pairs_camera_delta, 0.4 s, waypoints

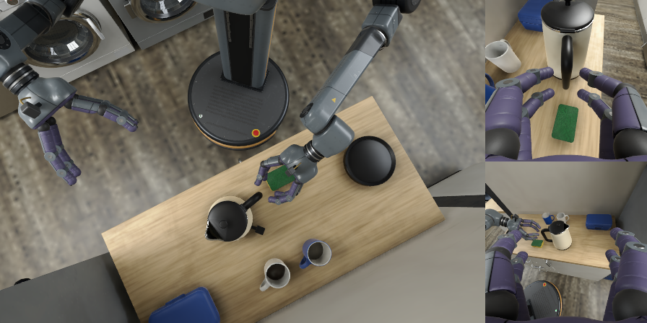R -310 -28 694, 60 67 43, -76 65 5, 151, tips 22 -87 176, 22 87 176, -22 87 176, -22 -87 176. L 82 80 975, -60 56 57, -62 -77 11, 44, tips 22 32 176, 22 -31 176, -22 -32 176, -22 32 176. Camera 2023, -1 -13 -99

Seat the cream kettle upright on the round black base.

R: position x=+0 y=-1 z=+0 | L: position x=-1 y=+1 z=+6 rotation rx=+0.1 ry=+0.1 rz=+0.0 grip=-2 thumb thumb_x=+0 thumb_y=-2 thumb_z=+0 index index_x=+0 index_y=+2 index_z=+0 middle middle_x=+0 middle_y=+2 middle_z=+0 ring ring_x=+0 ring_y=-2 ring_z=+0
